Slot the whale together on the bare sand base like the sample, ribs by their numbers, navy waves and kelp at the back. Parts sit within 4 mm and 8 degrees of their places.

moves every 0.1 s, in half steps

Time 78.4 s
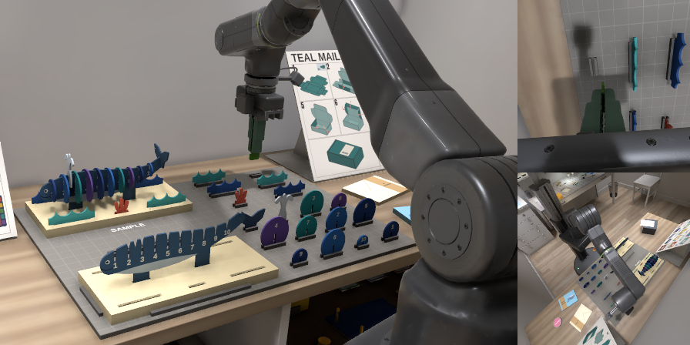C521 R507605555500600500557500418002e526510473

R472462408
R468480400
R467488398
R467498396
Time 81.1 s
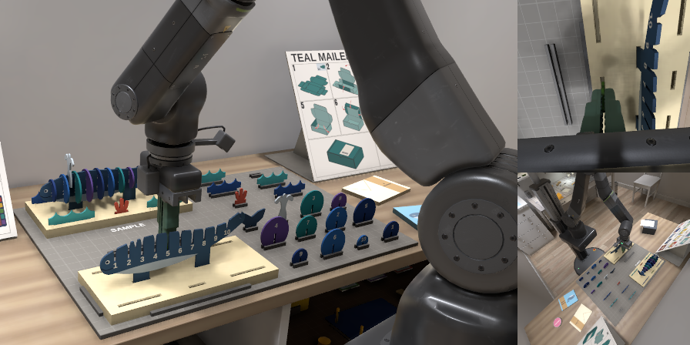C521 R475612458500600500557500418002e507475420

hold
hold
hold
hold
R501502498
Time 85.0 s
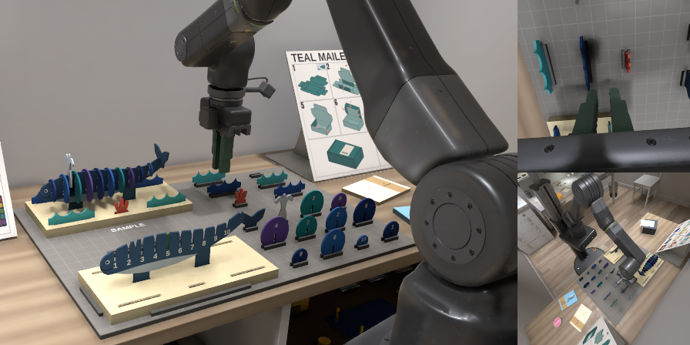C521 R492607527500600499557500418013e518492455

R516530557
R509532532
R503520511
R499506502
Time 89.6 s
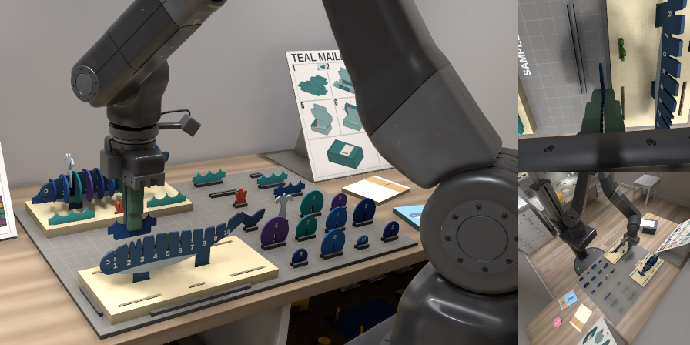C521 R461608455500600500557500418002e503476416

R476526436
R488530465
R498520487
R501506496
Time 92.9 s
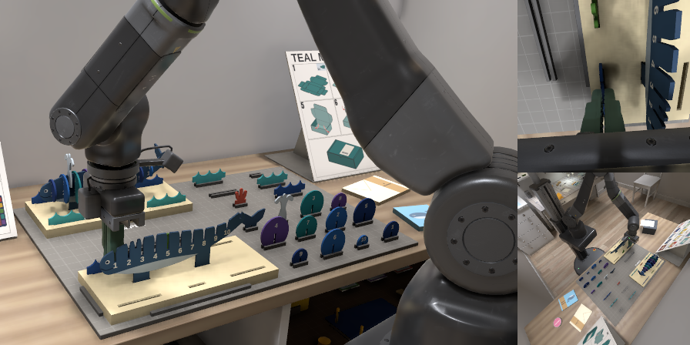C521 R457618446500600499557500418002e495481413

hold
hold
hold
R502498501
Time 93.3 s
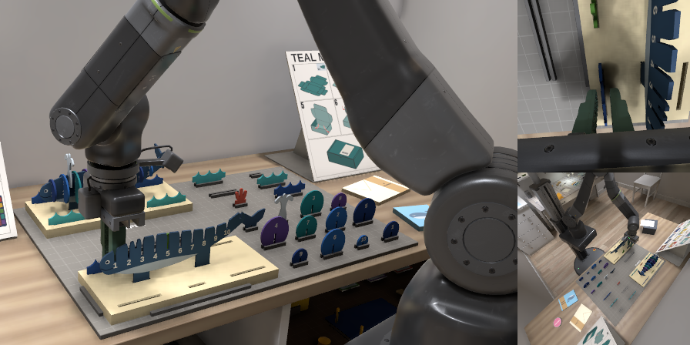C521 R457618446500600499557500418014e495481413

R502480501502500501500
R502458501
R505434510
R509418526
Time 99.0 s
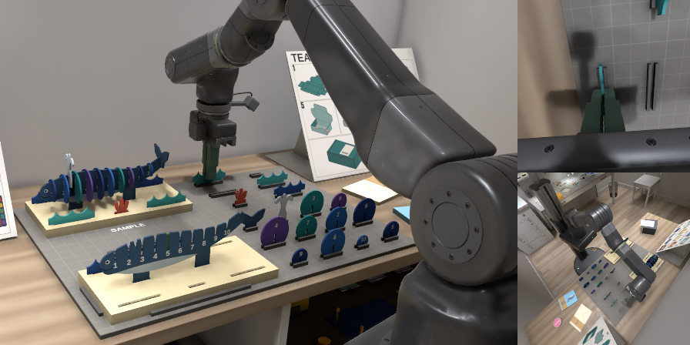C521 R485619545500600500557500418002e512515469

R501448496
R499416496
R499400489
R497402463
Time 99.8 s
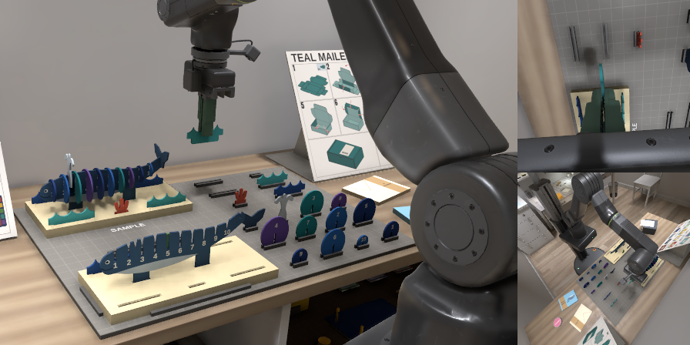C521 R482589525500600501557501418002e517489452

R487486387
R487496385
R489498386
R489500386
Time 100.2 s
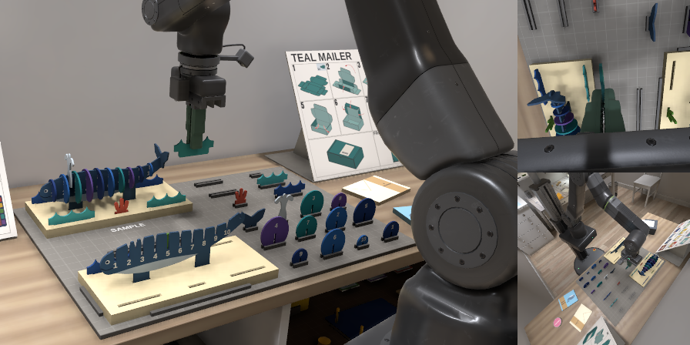C521 R479589500500600501557501418002e518477437

R489500386
R489502386
R489502386
R489502388
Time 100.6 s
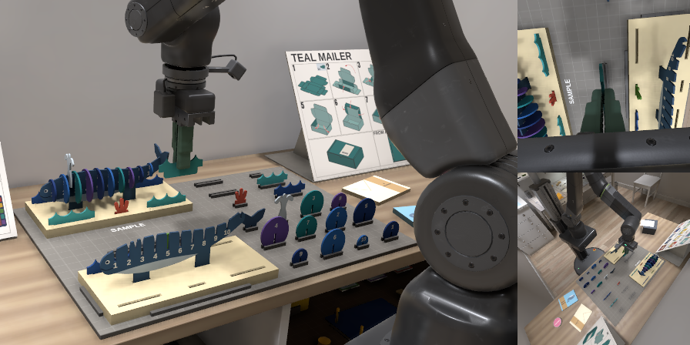C521 R477589476500600501557501418002e519470423

R489500388
R489502388
R489506386
R489512388
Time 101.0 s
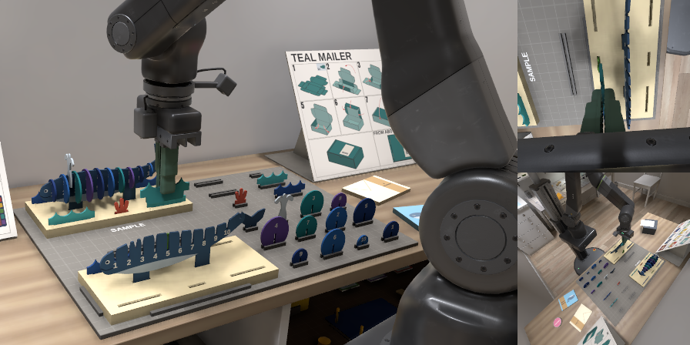C521 R474591452500600501557501418002e520465410

R490520390
R491534395
R490548403
R493566427
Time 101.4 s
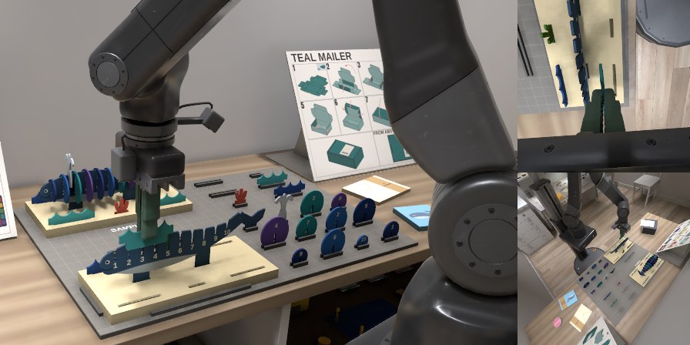C521 R471599431500600501557500418002e517465401

R496578453
R498572479
R502554494
R502526501
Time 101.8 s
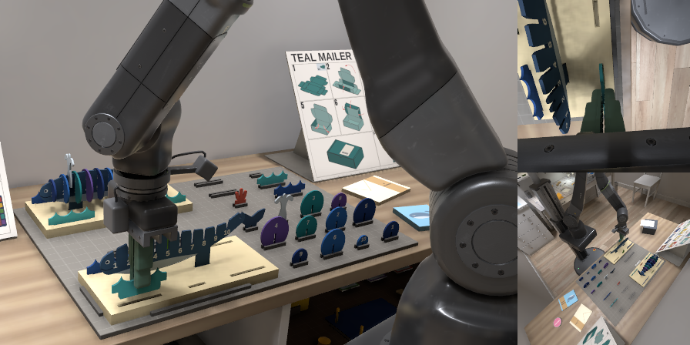C521 R471613426500600500557500418002e505471401

R502508501
hold
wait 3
R504498501
hold
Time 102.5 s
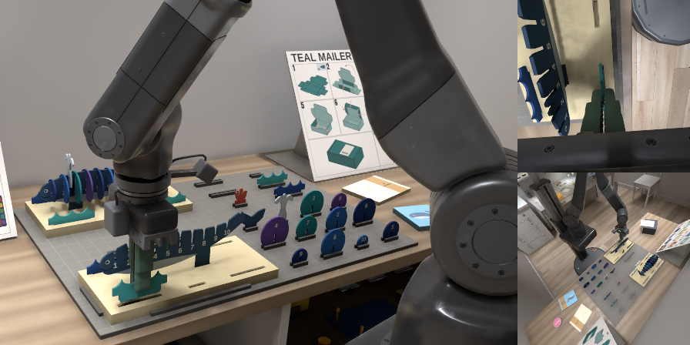C521 R471613426500600500557500418002e504472401

hold
R502498501
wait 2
R502500501
R502502501
R502506501
R502510501
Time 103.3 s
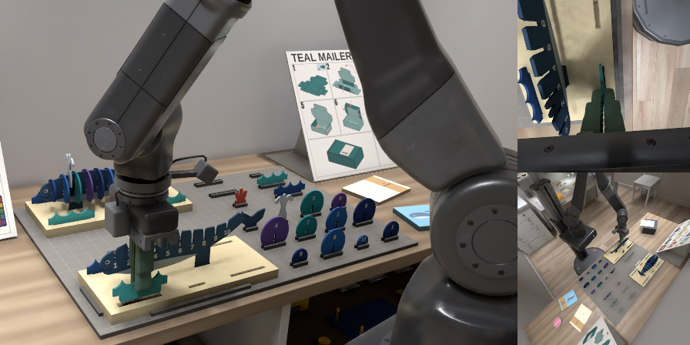C521 R471614427500600500557500418002e503472401

R503510499
R503510499
R503510499
R502510501
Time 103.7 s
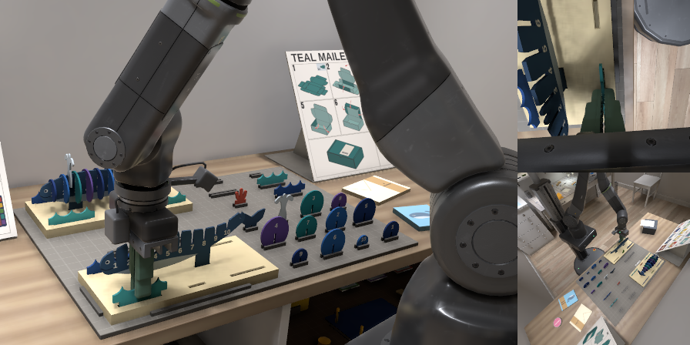C521 R471616427500600500557500418002e501474402

R502510501
R502508501
hold
hold
R502502501500502500512
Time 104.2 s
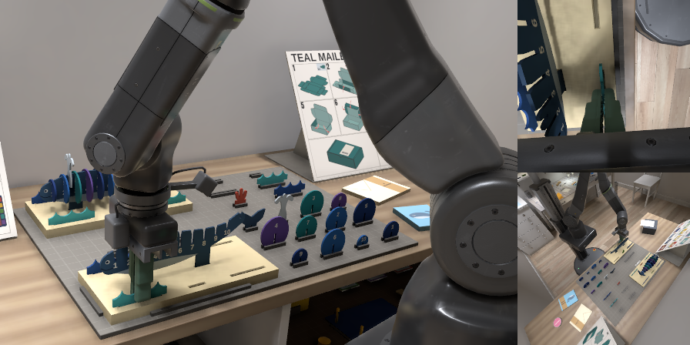C521 R471618427500600500557500418002e500475402

hold
R502502501500500500500
hold
hold
hold
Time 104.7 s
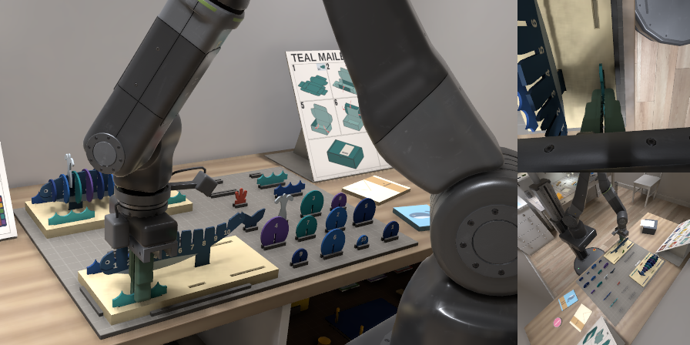C521 R471618427500600500557500418002e500475402

hold
hold
R503490499
R503466499
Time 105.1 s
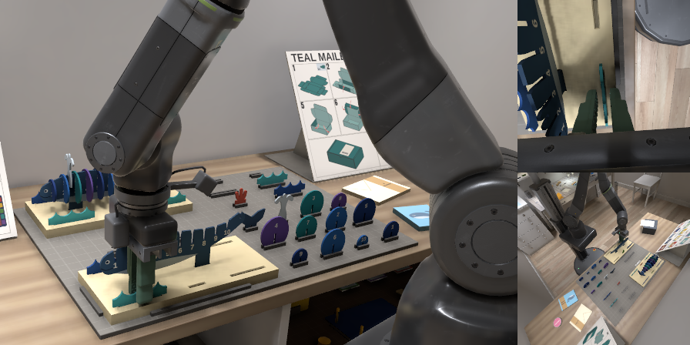C521 R471617427500600500557500418014e500475402

R503440503
R506416514
R514412536
R524430566
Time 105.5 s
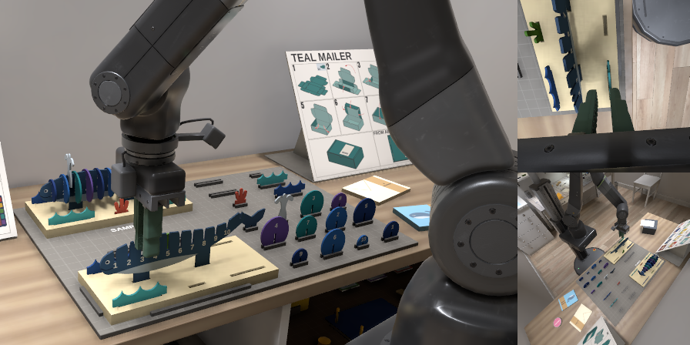C521 R472600432500600500557500418014e514466401

R531456589
R533478602
R536494607
R536506607
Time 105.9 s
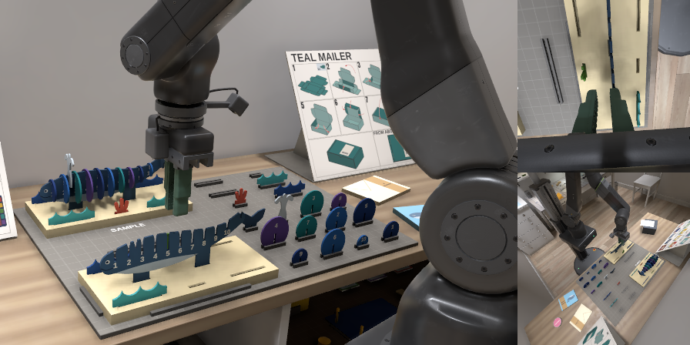C521 R480596454500600500557500418014e520465410

R536512607
R537514605
R537516605
R537516605
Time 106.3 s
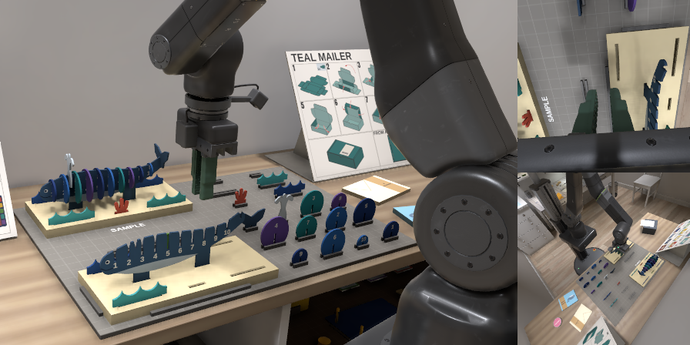C521 R487600477500600499557500418014e519470424

R537516605
R537516604
R535516603
R535516605
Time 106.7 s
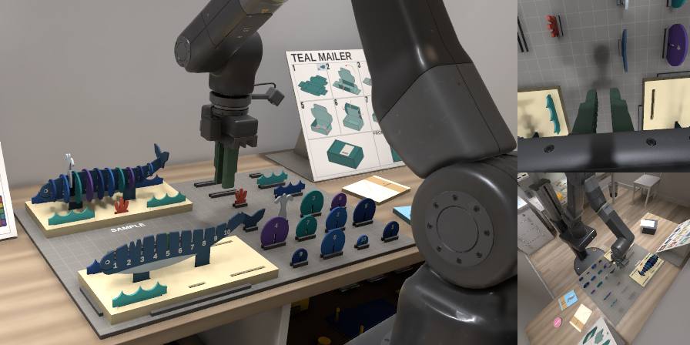C521 R495603499500600500557500418014e521477439

R535516603
R533518596
R527524582
R517530553
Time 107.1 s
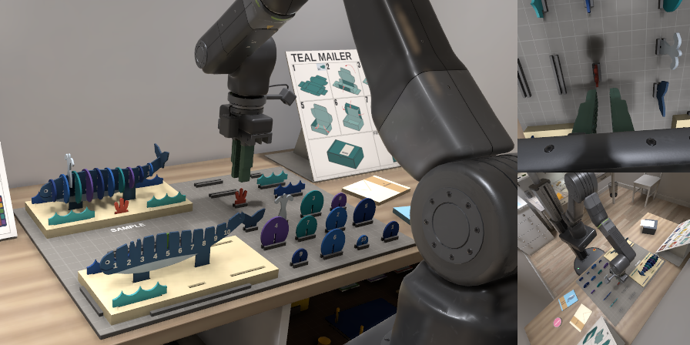C521 R502608519500600500557500418014e522486452

R509528526
R504516508
hold
hold
hold
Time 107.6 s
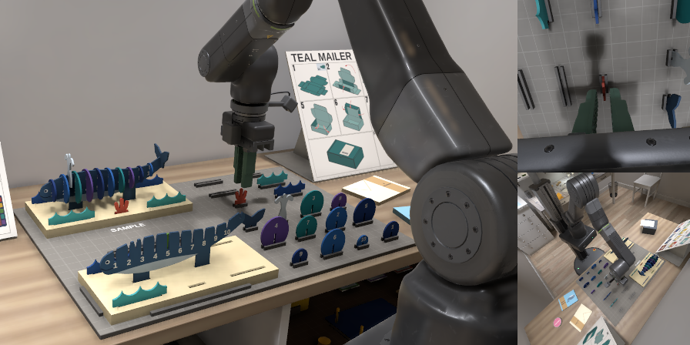C521 R502611521500600500557500418014e522490456

hold
R499498496
R497498495
hold
hold
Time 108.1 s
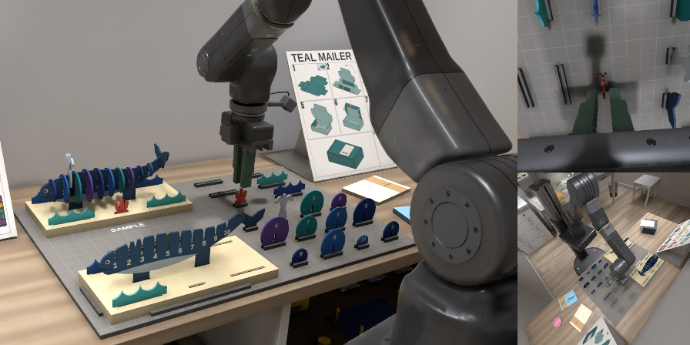C521 R502611521500600500557500418014e522490455

hold
R501512498
R501526498
R501530498
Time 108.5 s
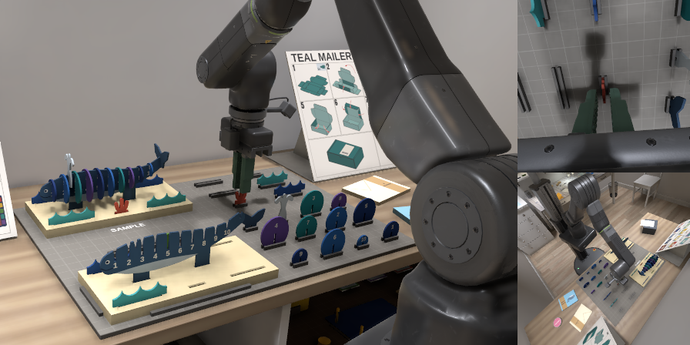C521 R502615521500600500557500418014e521491457

R501526498
R501516496
R501508496
hold
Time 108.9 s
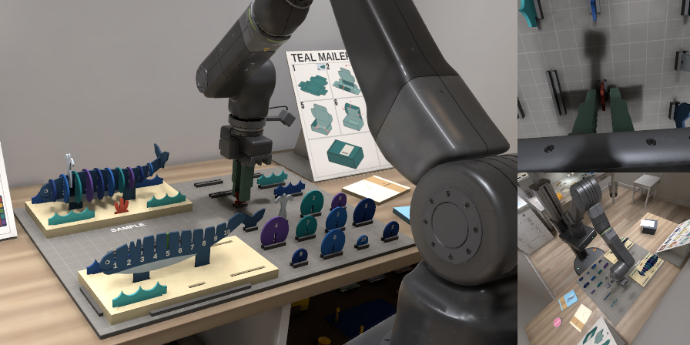C521 R502618520500600500557500418014e520493458

hold
R500498500500500500486
hold
R501500498
hold
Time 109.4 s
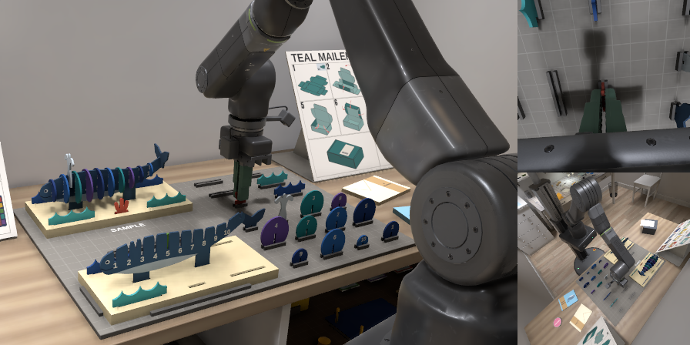C521 R502618521500600500557500418002e520493458

hold
hold
R501474496
R499448489
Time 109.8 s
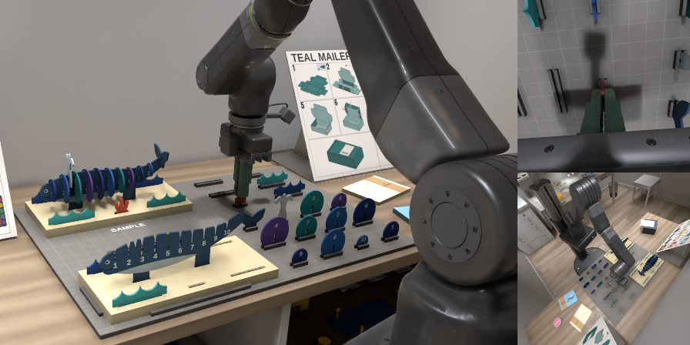C521 R502615520500600500557500418002e521492458

R495426467
R492422445
R487430421
R486444404
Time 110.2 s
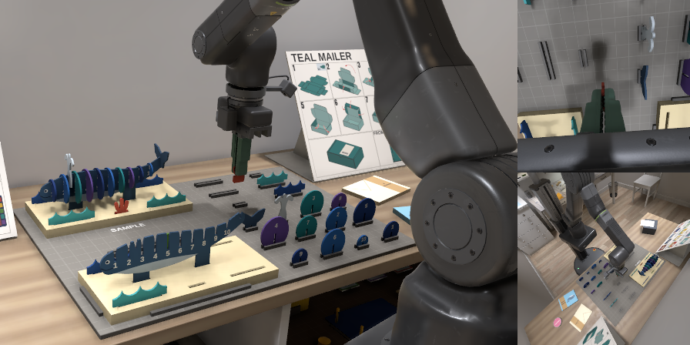C521 R500600507500600500557500418002e523480446

R483460392
R484470388
R484478388
R484484388
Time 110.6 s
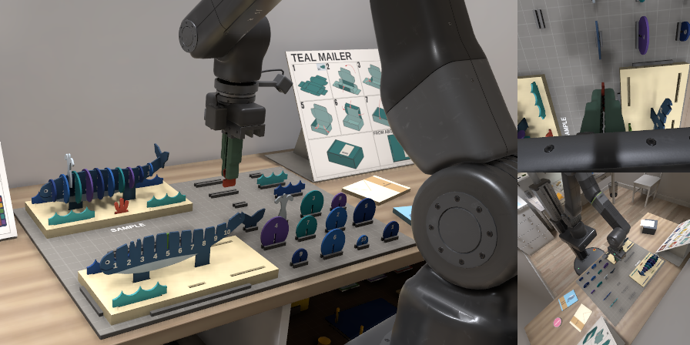C521 R496594484500600500557500418002e525469429

R482488388
R483490386
R483496386
R485504386
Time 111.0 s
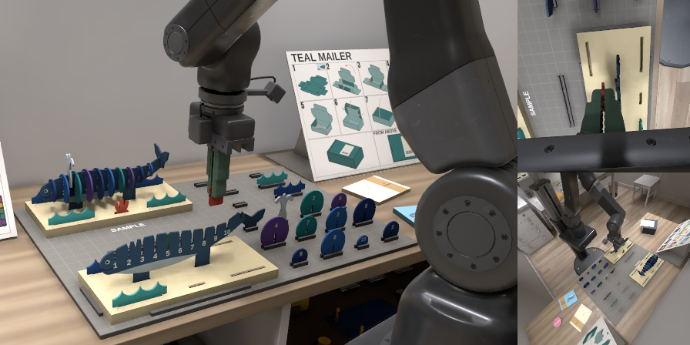C521 R492593460500600500557500418002e527463415

R484518390
R485534399
R489558421
R493576448
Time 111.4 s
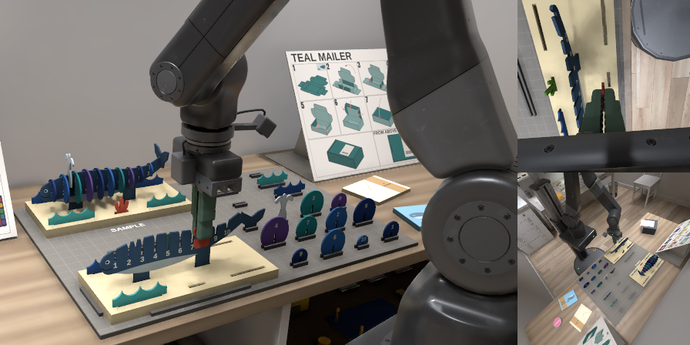C521 R489603441500600500557500418002e522463407

R497572476
R500554494
R503528499
hold
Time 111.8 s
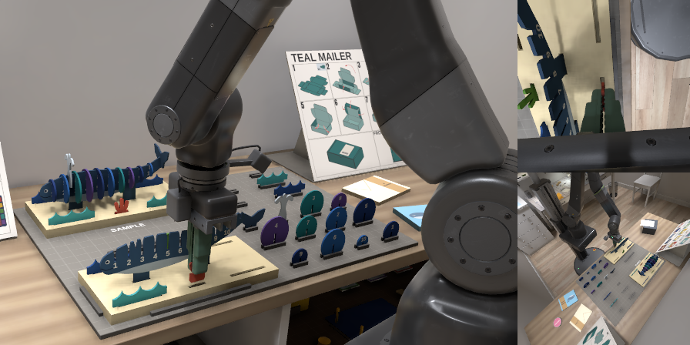C521 R488613439500600500557500418002e512469410

hold
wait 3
R502500501
R501500503
hold
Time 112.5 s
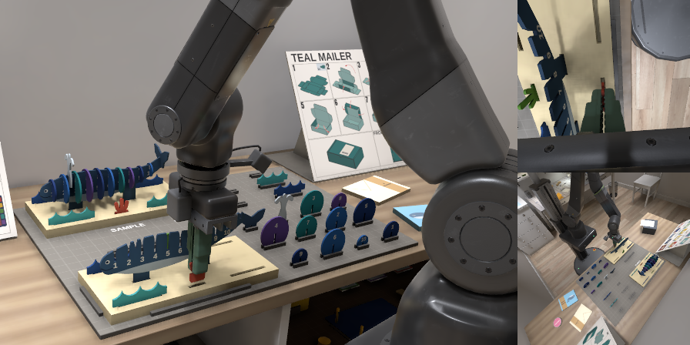C521 R488613439500600500557500418002e512469410

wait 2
R503500499
R504504499
R504506501
R502508501
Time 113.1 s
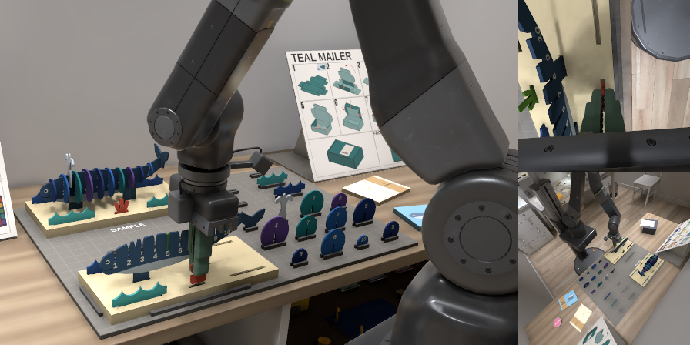C521 R489614439500600500557500418002e511470411

R500510500
R501510498
R503510499
R503512499
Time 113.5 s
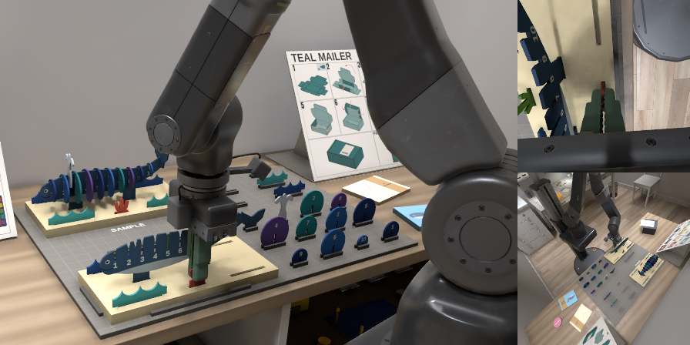C521 R489616439500600500557500418002e509471412

R502512501
R502508501
hold
hold
R502500501
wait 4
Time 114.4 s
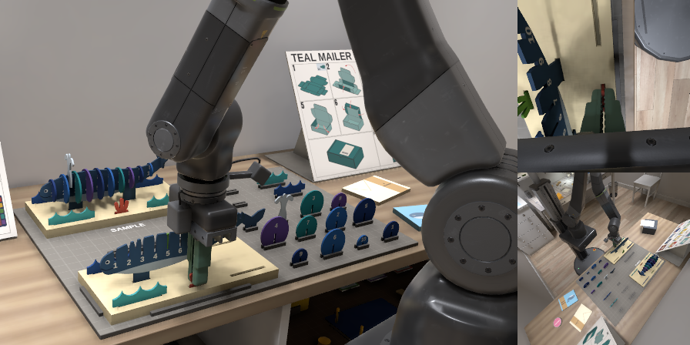C521 R489617439500600500557500418002e508472412

hold
hold
hold
R502500501500500500512
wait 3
R503498499
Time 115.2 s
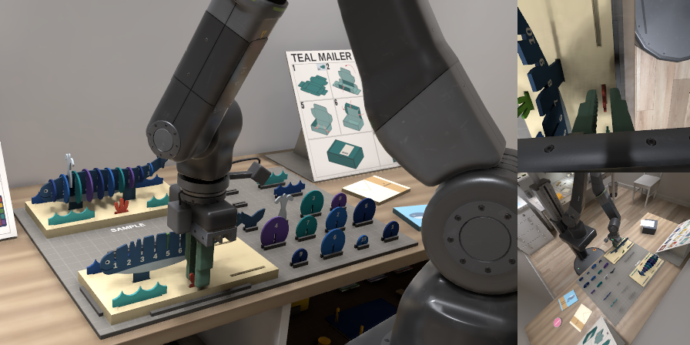C521 R489617439500600500557500418014e508472413

R503480499
R503458499
R505432506
R507416517
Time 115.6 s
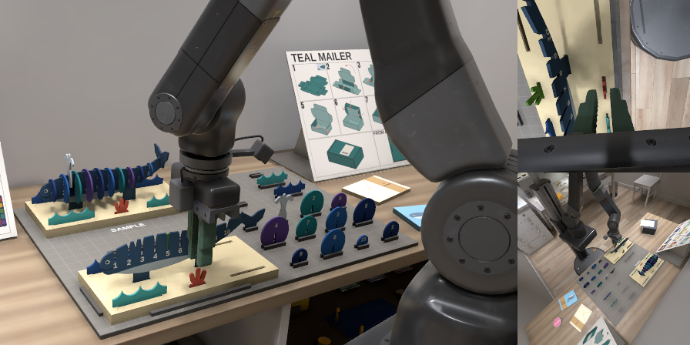C521 R489607440500600500557500418014e515467409

R518422543
R528440571
R534466592
R536484599
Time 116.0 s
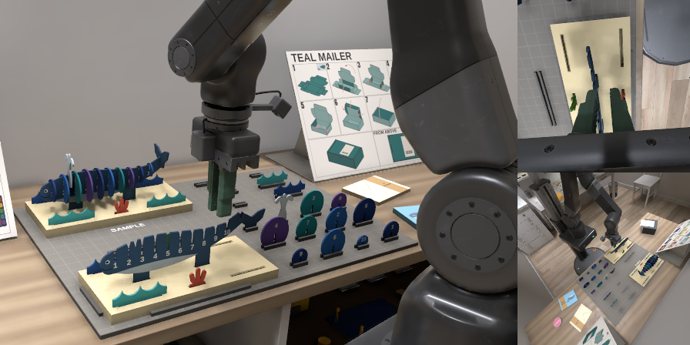C521 R495596456500600499557500418014e527462411

R538498602
R540508600
R540514600
R538516600
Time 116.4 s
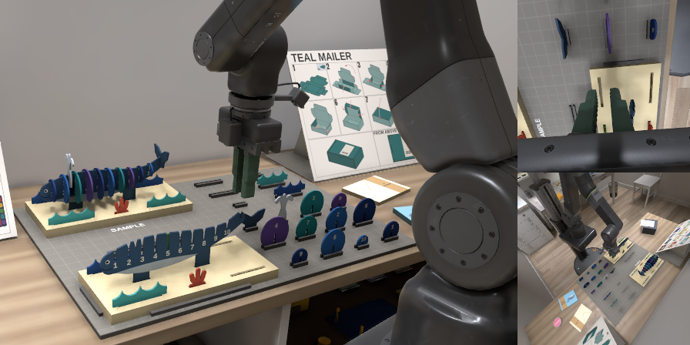C521 R504598478500600499557499418014e528466424

R538516600502500501500
R538516600
R538516600
R538516600
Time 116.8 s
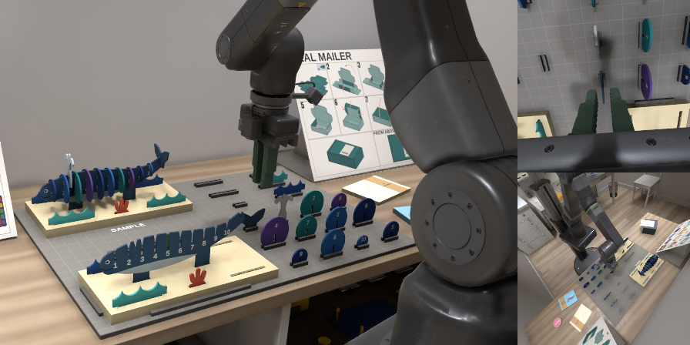C521 R512601500500600499557500418014e529473439

R539516598
R539514598
R539514598
R539516598
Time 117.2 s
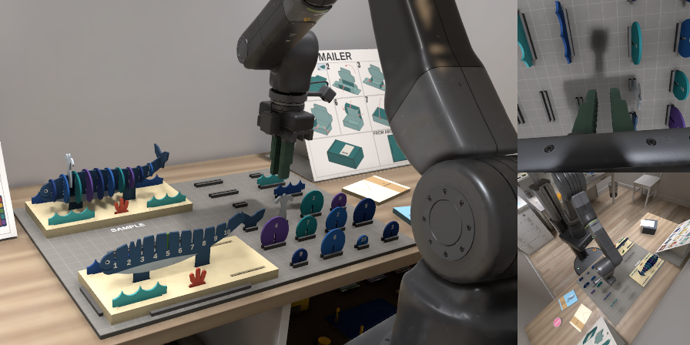C521 R520605521500600499557500418014e532482453

R536518593
R532522585
R523528561
R513532533
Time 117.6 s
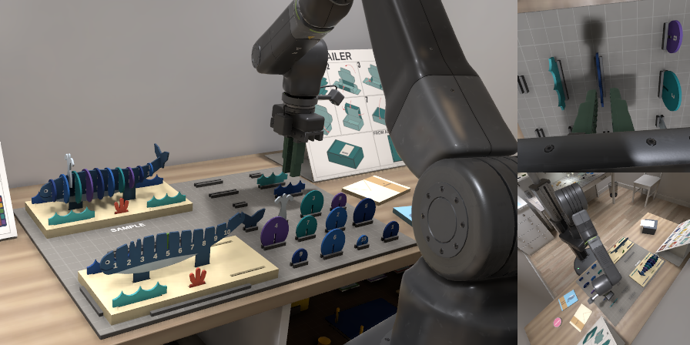C521 R526611537500600499557500418014e535493465

R505520512
hold
R501498498
hold
hold
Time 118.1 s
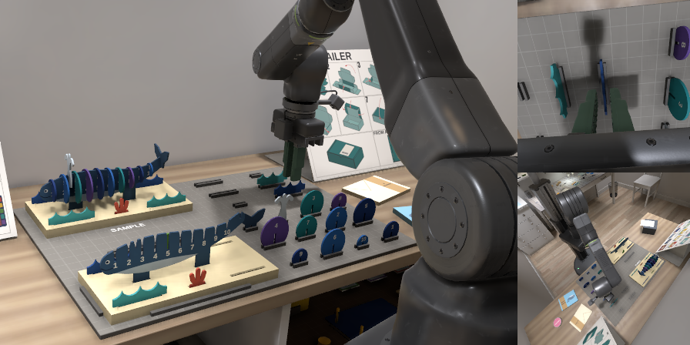C521 R527613538500600500557500418014e535495467

hold
hold
R499498496
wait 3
R499510497
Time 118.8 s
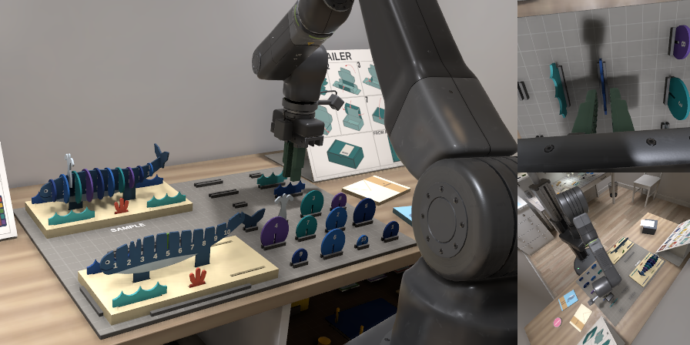C521 R527613538500600500557500418014e535495467

R499522497
R499526497
R499522496
R499514496
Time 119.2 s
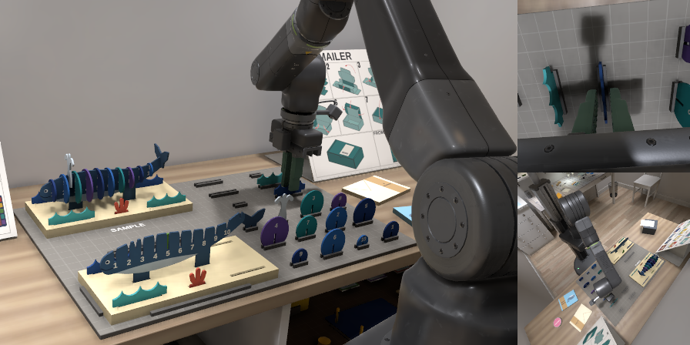C521 R526618538500600500557500418014e534498468

R501506498
hold
hold
R499498497500500500486
hold
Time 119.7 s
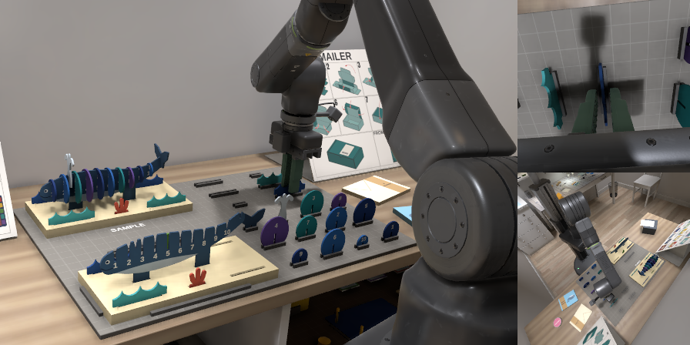C521 R527619538500600500557500418014e534498469

R501500498
hold
hold
hold
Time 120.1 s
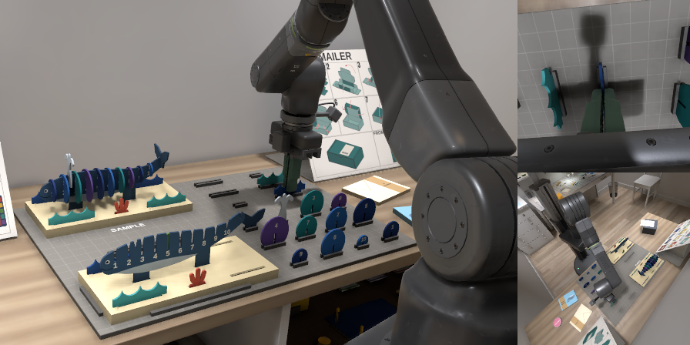C521 R526619538500600500557500418002e534498469

R499478496
R499454491
R487434473
R477432451
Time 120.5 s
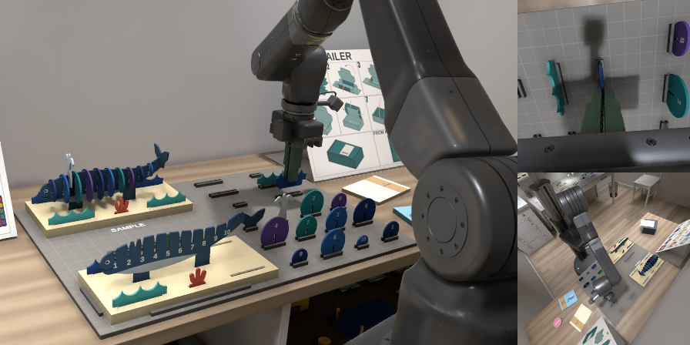C521 R526611536500600500557500418002e535493465

R465446429
R458468414
R454486406
R454498404
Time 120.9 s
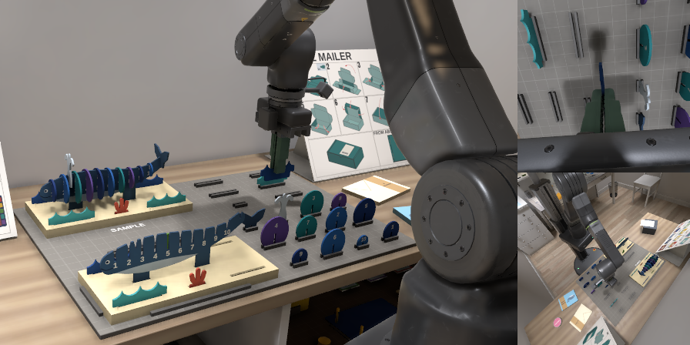C521 R517603519500600500557500418002e531482452

R454506404
R454510404
R454512404
R456514405
